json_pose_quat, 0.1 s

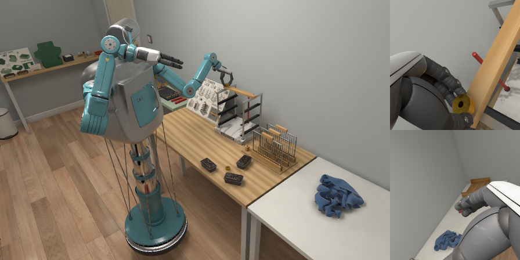R 419 -197 1549, 35 80 -49, 92 -39 1, 96, tips 15 -12 123, 21 106 124, 4 106 125. L 378 610 1127, 1 0 -100, -80 -60 -1, 19, tips 15 -28 124, 24 -64 126, 6 -61 124. Base. Camera 952 -1103 1871, -38 76 -52, 91 40 -8
{"right": {"position": [0.419, -0.197, 1.549], "rotation": [0.274, -0.719, -0.479, -0.423], "gripper": 0.096, "thumb": [0.015, -0.012, 0.123], "index": [0.021, 0.106, 0.124], "middle": [0.004, 0.106, 0.125]}, "left": {"position": [0.378, 0.610, 1.127], "rotation": [0.002, -0.894, 0.448, -0.003], "gripper": 0.019, "thumb": [0.015, -0.028, 0.124], "index": [0.024, -0.064, 0.126], "middle": [0.006, -0.061, 0.124]}, "base": [0.000, 0.000, 0.000]}

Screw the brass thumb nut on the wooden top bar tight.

{"right": {"position": [0.419, -0.196, 1.549]}, "left": {"position": [0.377, 0.612, 1.126], "rotation": [0.003, -0.773, 0.634, -0.002], "gripper": 0.004, "thumb": [0.018, -0.057, 0.112], "index": [0.021, -0.047, 0.119], "middle": [0.006, -0.049, 0.119]}}
